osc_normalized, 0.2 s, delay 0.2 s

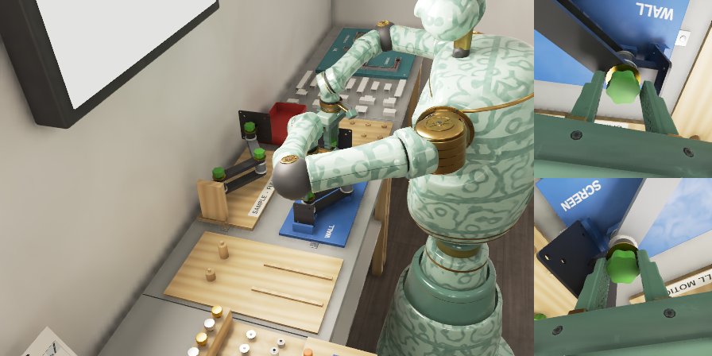R 428 -125 120, 0 0 -100, 20 98 0, 32. L 414 125 109, 0 0 -100, 2 100 0, 41. Base. Camera -27 1202 1018, 38 -71 -59, -91 -41 -8

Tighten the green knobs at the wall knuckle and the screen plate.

[0.006, -0.001, -0.001, 0.004, 0.008, -0.082, 0.98, -0.001, -0.004, -0.002, -0.012, 0.002, 0.076, 0.25, 0.000, 0.000, 0.000]
